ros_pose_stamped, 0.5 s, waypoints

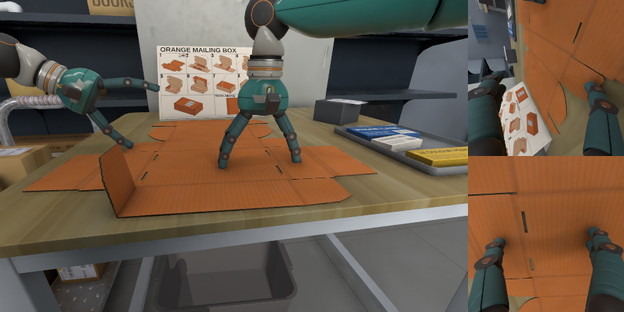R 562 -100 16, 1 1 -100, -1 100 1, 126, tips 0 -75 146, 12 74 147, -12 74 147. L 688 156 79, 23 -83 -51, -12 50 -86, 126, tips 0 72 147, 12 -74 147, -12 -74 147. Base. Head -6 22. Camera 180 -10 176, 92 -10 -37, -10 -99 0
right_pose: {position: {x: 0.5623, y: -0.1002, z: 0.0165}, orientation: {x: -0.004, y: 1.000, z: 0.003, w: 0.007}}
right_gripper: {position: 0.1261}
right_thumb: {thumb_x: 0.0000, thumb_y: -0.0754, thumb_z: 0.1457}
right_index: {index_x: 0.0115, index_y: 0.0738, index_z: 0.1472}
right_middle: {middle_x: -0.0115, middle_y: 0.0736, middle_z: 0.1466}
left_pose: {position: {x: 0.6877, y: 0.1559, z: 0.0791}, orientation: {x: -0.112, y: 0.862, z: -0.489, w: 0.072}}
left_gripper: {position: 0.1261}
left_thumb: {thumb_x: 0.0000, thumb_y: 0.0721, thumb_z: 0.1465}
left_index: {index_x: 0.0115, index_y: -0.0740, index_z: 0.1466}
left_middle: {middle_x: -0.0115, middle_y: -0.0740, middle_z: 0.1466}
base: {forward: 0.0000, left: 0.0000, turn_left: 0.000}
head: {pan: -0.104, tilt: 0.383}

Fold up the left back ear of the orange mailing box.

right_pose: {position: {x: 0.5612, y: -0.1010, z: 0.0023}, orientation: {x: 0.000, y: 1.000, z: 0.000, w: 0.001}}
right_gripper: {position: 0.1179}
right_thumb: {thumb_x: 0.0000, thumb_y: -0.0682, thumb_z: 0.1486}
right_index: {index_x: 0.0115, index_y: 0.0690, index_z: 0.1490}
right_middle: {middle_x: -0.0115, middle_y: 0.0719, middle_z: 0.1482}
left_pose: {position: {x: 0.6903, y: 0.1640, z: 0.0785}, orientation: {x: -0.110, y: 0.861, z: -0.491, w: 0.068}}
left_gripper: {position: 0.1258}
left_thumb: {thumb_x: 0.0000, thumb_y: 0.0786, thumb_z: 0.1435}
base: {forward: 0.0001, left: -0.0001, turn_left: 0.000}
